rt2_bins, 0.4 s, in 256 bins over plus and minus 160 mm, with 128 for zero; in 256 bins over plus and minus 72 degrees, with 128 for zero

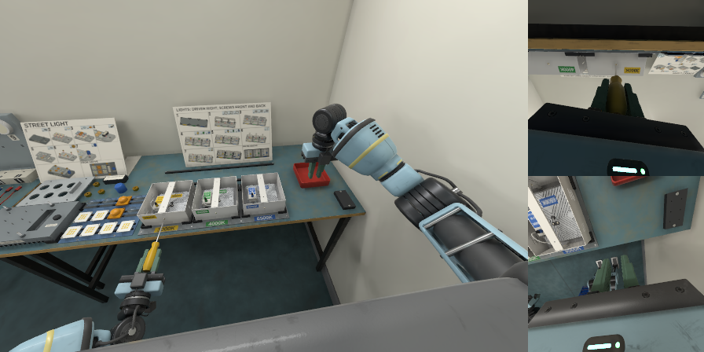R 557 -259 219, 0 1 -100, 0 -100 -1, 20. L 428 324 45, 100 -1 0, 1 98 21, 25. Base. Head -8 42. Camera 111 -12 638, 74 -10 -67, -14 -99 0

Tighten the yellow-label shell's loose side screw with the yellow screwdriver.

0 128 128 128 128 128 128 209 128 128 127 219 127 127 254 128 128 128 128 128
